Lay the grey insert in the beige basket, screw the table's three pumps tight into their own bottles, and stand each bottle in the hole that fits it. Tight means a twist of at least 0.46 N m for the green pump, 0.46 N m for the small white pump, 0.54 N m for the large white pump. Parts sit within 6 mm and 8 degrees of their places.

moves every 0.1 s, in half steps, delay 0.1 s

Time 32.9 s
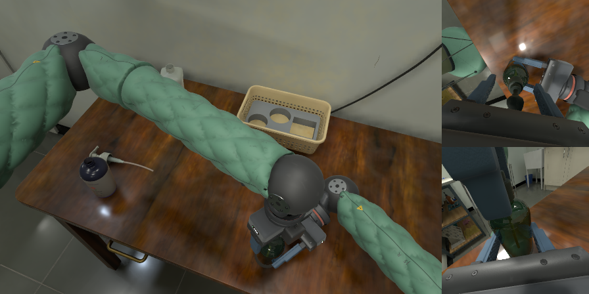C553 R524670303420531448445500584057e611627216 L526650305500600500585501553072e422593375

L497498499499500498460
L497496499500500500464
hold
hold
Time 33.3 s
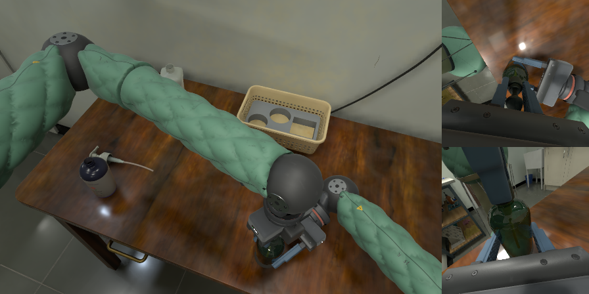C553 R524670303420531448445500584057e611627216 L526650305500600499585500553027e421593375

L497498499500516500500
L497498499500544500500
L497498499500572500500e504496498
L497498499500592500500
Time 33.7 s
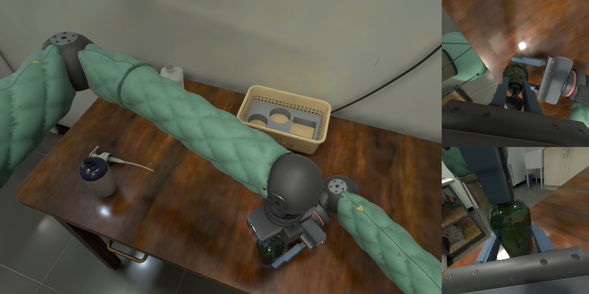C553 R524670303420531448445500584057e611627216 L526651305500600500592500540027e421593375

L496498497500602500500
L496498497500604500500e502496499
Re495508507 L496498497498606501500
L497498499498606501500e502494499
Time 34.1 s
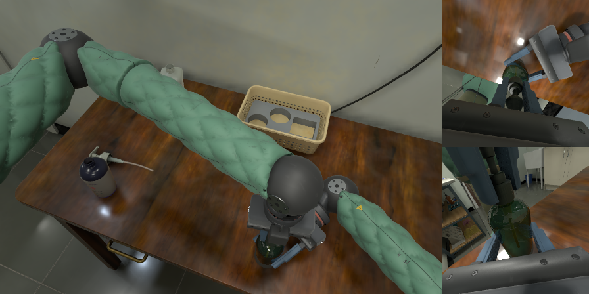C553 R523670303420531448445501584057e611626216 L526651305500600501595500470027e422591375

R500498500 L497498499498604501500
L496498497498604501500
L496500497499604503500e504500500
L496498497499604503500
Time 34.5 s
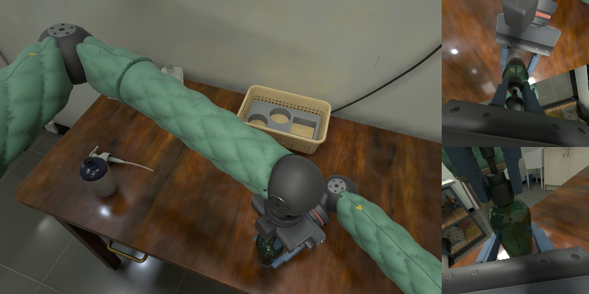C553 R523670303420530448446501584057e611625216 L526651305500600501547500412027e422589375

L496498500498606501500e498494501
L496498500498606501500
L496498500498604501500
L496498500499604503500
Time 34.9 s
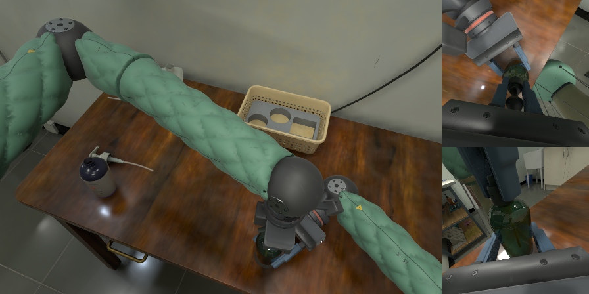C553 R523670303420530448446502584057e611627216 L526651305501600501470501404027e422586375

L496498500499606503500e500496500
L496498500499604503500
L496498500499600503500
L496500500499584503500
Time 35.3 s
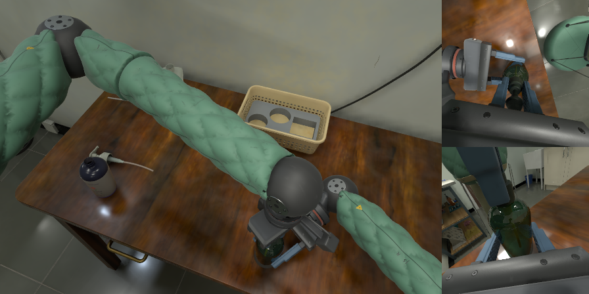C553 R523669303420530448446502584057e611626216 L526651305501600501412501452027e422585375

L496498502499570503500e504500498
Re496508505 L496498500499560503500
L496498500501554502500
L496500500501550502500e503498501
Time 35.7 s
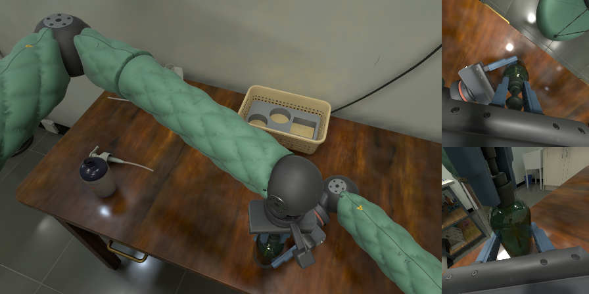C553 R523670303420531449447501584057e611626216 L526651305501600500400501504027e422584375

Re495502512 L498498501501538502500
L498498501
hold
hold
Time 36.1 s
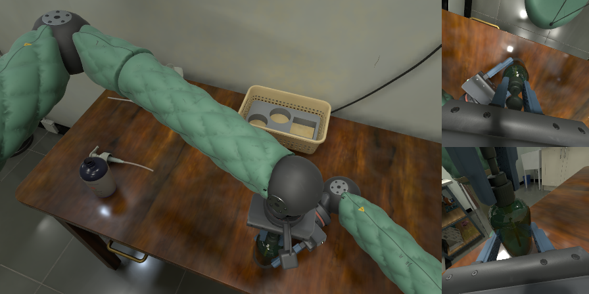C553 R524669304419531450448500585056e611626215 L526651305500600500404500528027e422582375

hold
R498496496500494500511 L498498501500504500511
hold
hold
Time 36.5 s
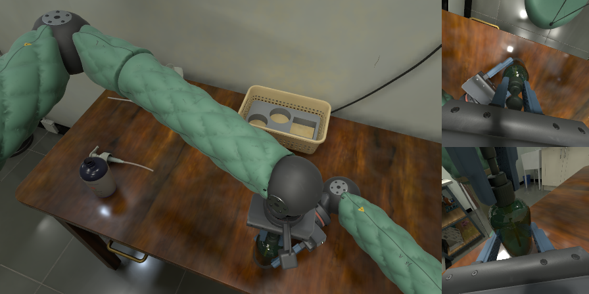C553 R524670304419530450447500585056e611627215 L526651305500600499404501528027e422583375

hold
R505496502502498499525 L497490499502502499510
R515494508 L497476499
R533488521 L497452499
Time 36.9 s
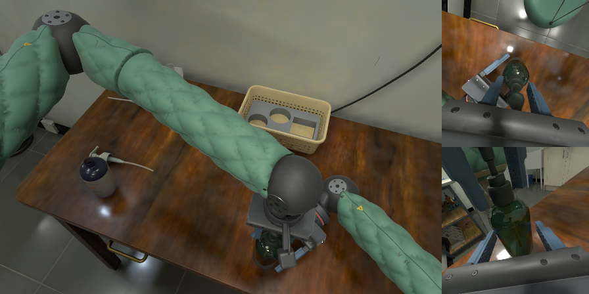C553 R524670303420531448446500584088e611626216 L526651305500600500404500529048e422582375

R554484535 L497426499
R561464538500502500500e497478529 L488420515500494500500
R547434530500504500500 L467438544503480501500
R531404520500506500500 L447458572503470501497
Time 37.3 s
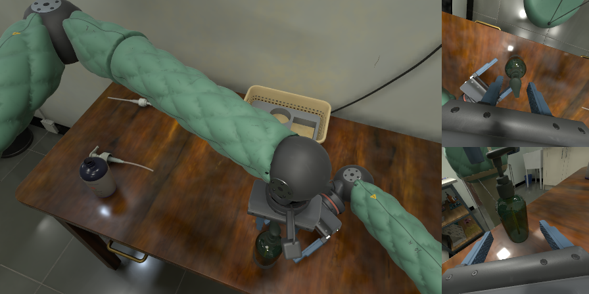C553 R534666310420531449446500584092e611624218 L525638306501600500404500528048e420576375

R511392508500508500500e512460498 L436480585504464498500
R495390503500510500500e513458495 L433494589504464500500
R488390502500510500500e512460496 L434498590504464500500
R474396507500514500500e508468498 L436498590504464500500
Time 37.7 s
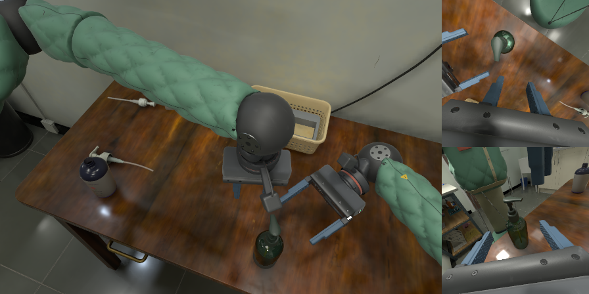C553 R538645313417531453451500587092e615614216 L513633323500600503400500504045e400573378

R453406513498520501500e505472502 L437498591504464500500
R431426518498524501500e501484506 L436498590504466503500
R411448524500528500500e498492510 L434498590504468503500
R398470526500530500500e493504517 L434498590503470501500
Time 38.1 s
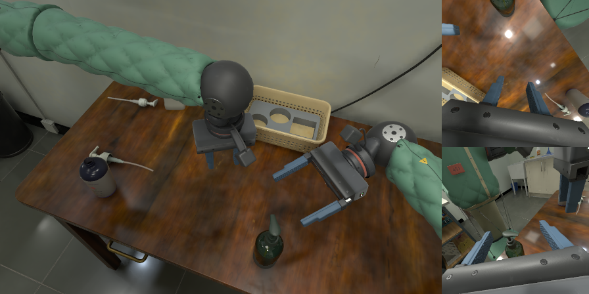C553 R529626316412531465463500593092e617606215 L499633342499600505402500478045e379574377

R397488527501528502500e490512521 L437498587503472501500
R395498528501528502500e487516527 L438498589504470503500
R395500528500530500500e486514530 L438496589505470502500
R397500527500530500500e485510532 L439496586505470502500
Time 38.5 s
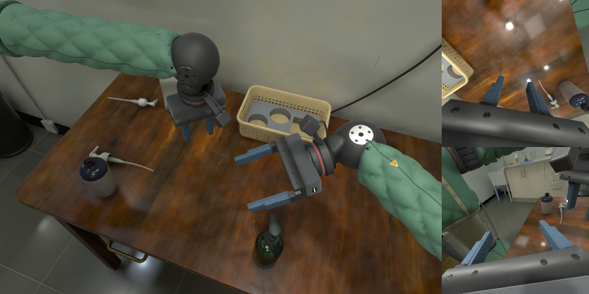C553 R506622322406531484483500599092e616606218 L485633362497600507410500457045e361574374

R397500527501530502500e484504538 L437496587504470503500
R393500529501530502500e481498546 L436498590504470503500
R393500529500530500500e478488554 L438500589504470503500
R393498529502528499500e474476563 L438504589504470503500
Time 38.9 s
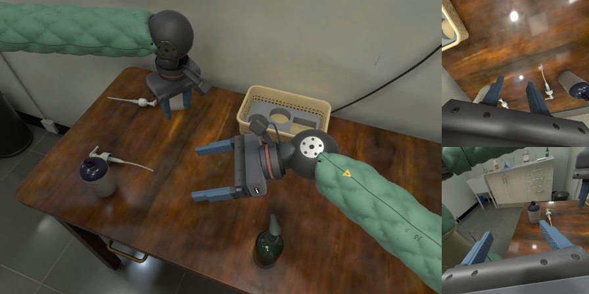C553 R484622328405531504504501600092e613605225 L471633381494599508422500438045e348575370

R395498528502528499500e471462569 L438510589504468503500
R395500528502530499500e467440576 L437520587504468503500
R396506525500530500500e456408588 L440528581504470503500
R398514526500530500500 L444536579504470503500
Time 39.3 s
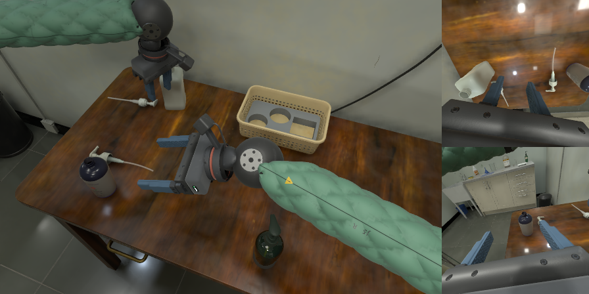C553 R461622334408531524525500597092e608595239 L457636401490599508438500421045e339577366

R405528525502528499500 L447544575502470504500e497516499
R414546520502528499500 L448550574502470504500e506514503
R430570516500526500500 L451556571504470503500e506518503
R452586512501522497500 L455560564504472503500
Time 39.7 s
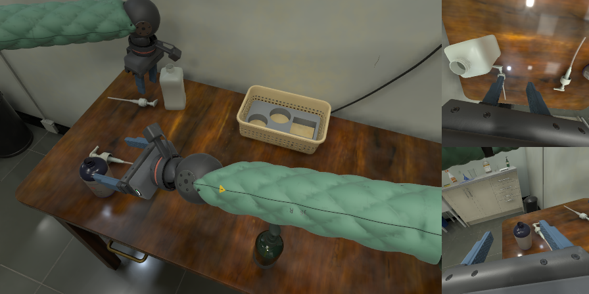C553 R441628339415530542545501590092e591564260 L445646418486599506457499410045e336580365

R471600506501518497500 L457562561502472504500
R488598504500516500500 L465548550502478504500
R495594498500512500500 L476532533504486503500
R497578495500508500500 L488516515503492501500
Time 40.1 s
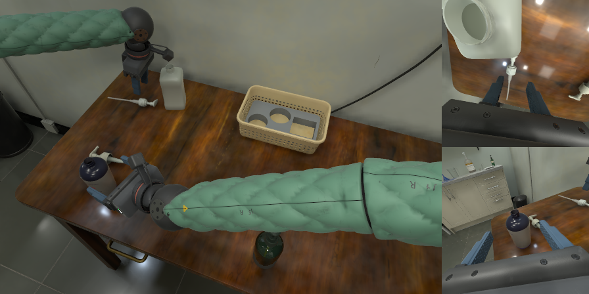C553 R434649342422531554557501582092e576563274 L435659431483599504476499403045e337584365

R498554496e486554516
R501530497e491532509 Le516502505
R498510496501502497500e494520505 L499494498500500500500
Re501514502
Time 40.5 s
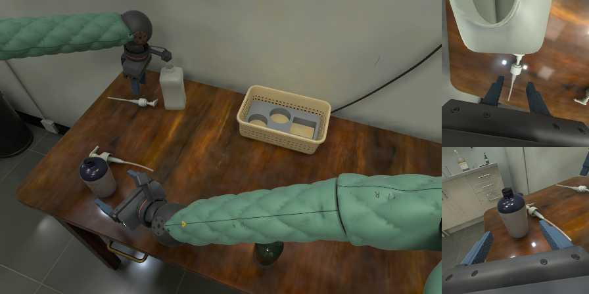C553 R433662341423531557560501580092e573571278 L433662433483598504480500402045e336585365

R501498497500500500500
hold
hold
hold
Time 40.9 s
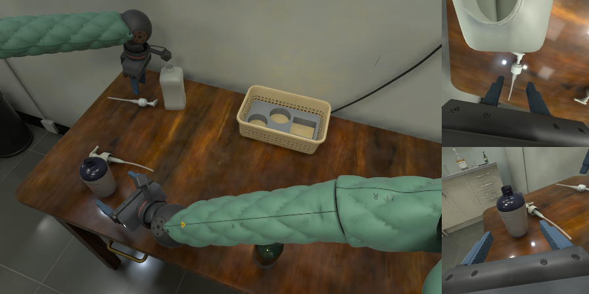C553 R433663341424531557560500580092e573573278 L433662433483598504480500402045e337584365

R498494496
R498494496 L503494494
hold
hold
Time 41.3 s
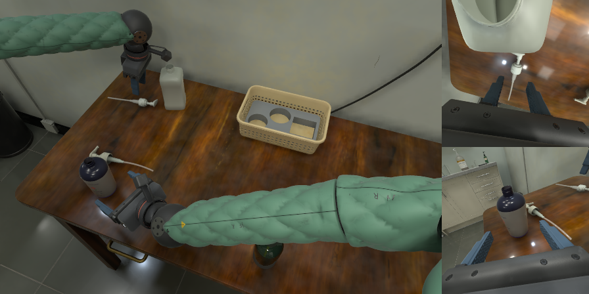C553 R433662341424531557560500580092e573572278 L434662433483598504480500402045e337584365

hold
R491502505e491512509 L499508498
R480508513 L497520499
R464518526 L496538500
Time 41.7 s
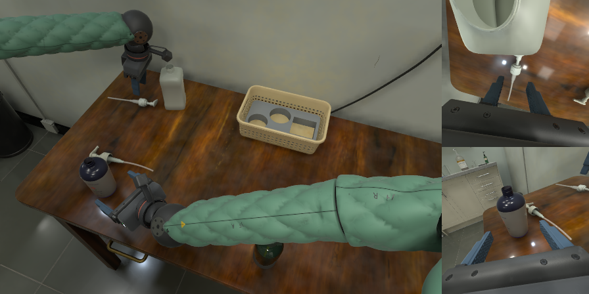C553 R433662342424531557560500580092e572572278 L434663433483598504480500402045e337584365

R455522535 L496552500
R451516537 L497552499
R456506532500500500494 L497542499500500500494
R464500526e465516523 L500532496
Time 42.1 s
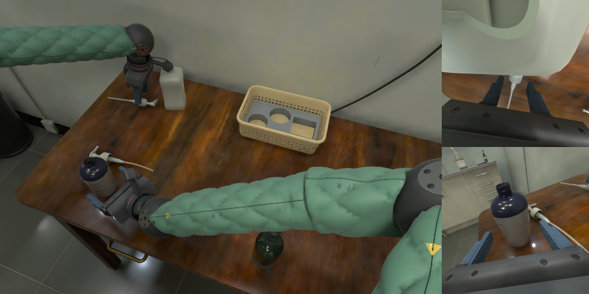C553 R424667349424531557560500580092e563577285 L433673434483598503480500402045e338587366

R473498518e469518518 L500522496
R486498507502500499494e485516510 L500510496
Re495516503 L501500497
R501498497501500502494
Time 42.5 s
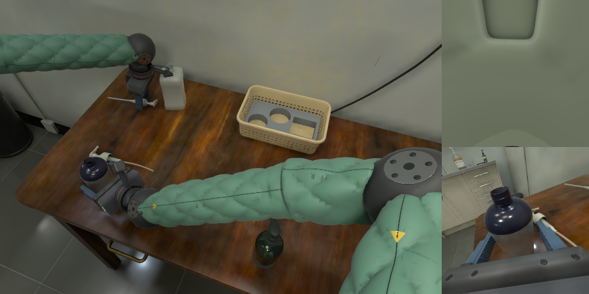C553 R418667353424531557560500580080e557577288 L433679433483598503480500402045e339589366

L500500496500500500494
R500492500500500500494
L499496498500500500494
R498496496500500500494 L499496498
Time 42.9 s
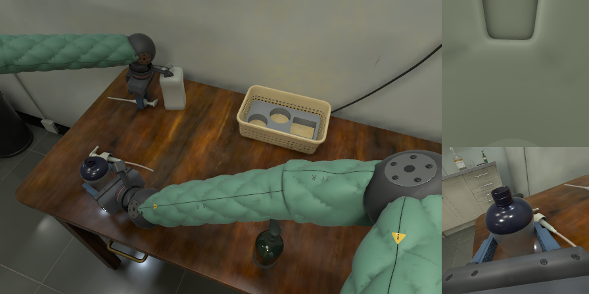C553 R418668353424531557560500580068e558578288 L433679433483598503480500402033e339590366

L501496497500500500494
R501496497500500500494
L501496497502500499494
R501496497500500500494
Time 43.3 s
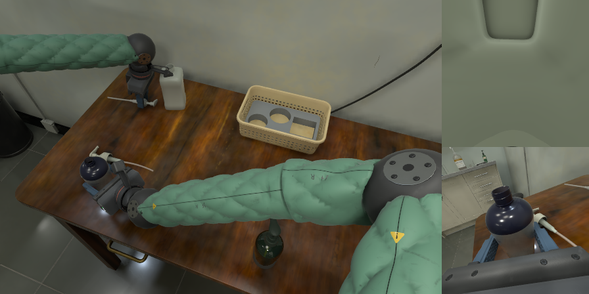C553 R418667353424531557560500580063e558578288 L433679433483598503480500402027e339590366

L501494497
L501482497
L500464496e509492504
L498438483499498494500e486482494
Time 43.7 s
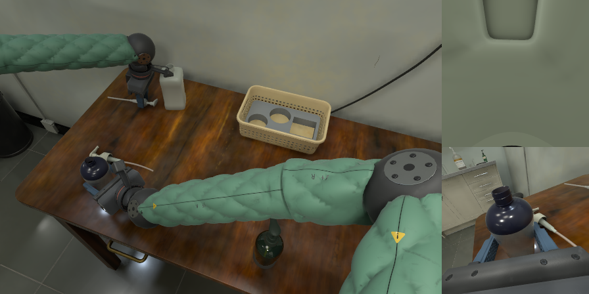C553 R418667353424531557560501580062e558578288 L433678433483599504480500402026e338590366

L494416467497496486500e465482484
L487412441493496474500e437484470
L487420419490494464500
L486426408492492459500
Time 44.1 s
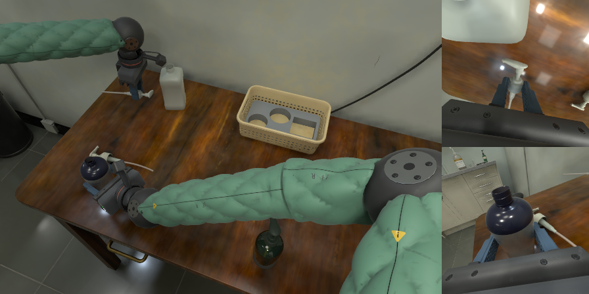C553 R418667353424531557560500580062e558578288 L432663427493600502482501402026e328585361

L486430408491494457500
L486430408491494457500
L488430407491492457500
L487430405493492456500
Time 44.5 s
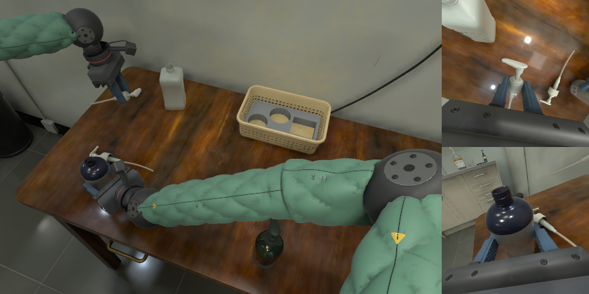C553 R418667353424531557560500580062e558578288 L429648408523597497487501401026e307584346

L485428406493494456500
L486428408495494455500
L487428405495494455500
Re499512503 L486428408496494457500e431504405
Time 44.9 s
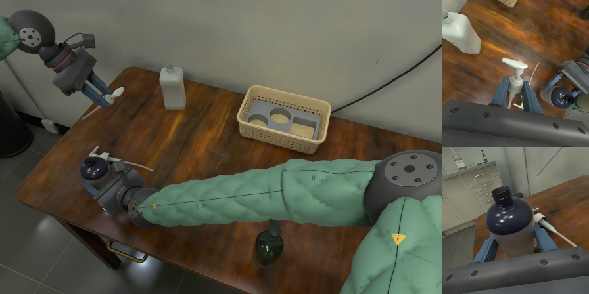C553 R418667353424531557560500580062e558578288 L426634388553585496492500400026e288582326

L486428408496494457500e435512401
L485428406497494454500
L486430408497492454500
L486430408498492456500
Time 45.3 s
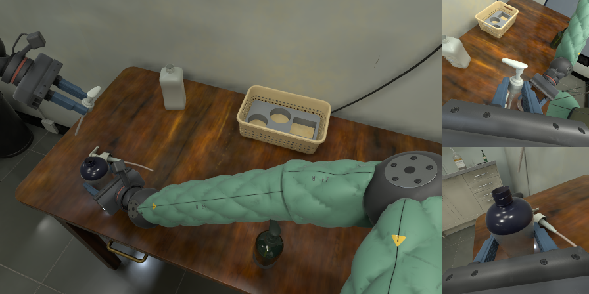C553 R418667353424531557560500580062e558579288 L423619369576565498497500400026e274584304

L487436419499494455500
L493462443501494445500
R499498498 L496492471501492441500e485578431
L498516492500494462500e495568464
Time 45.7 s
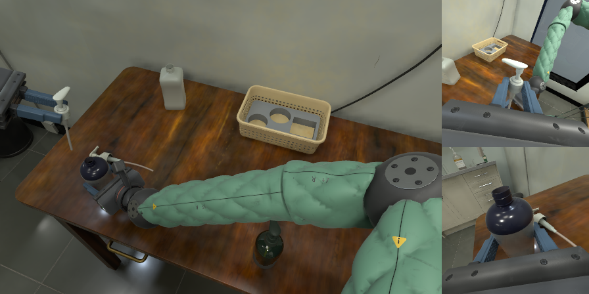C553 R418667353424531557560500580062e558579288 L421607353594535503503500400026e265591281

L499526498500496487500e503550489
L503516496
L503502496500500500500
hold
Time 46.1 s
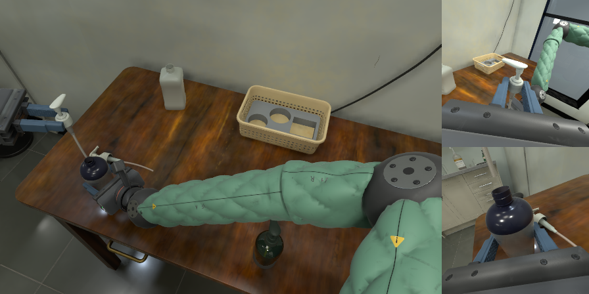C553 R417668353424531557560500580062e558579288 L421612352598517506506500400026e264602275

hold
L498498496
hold
R501498497
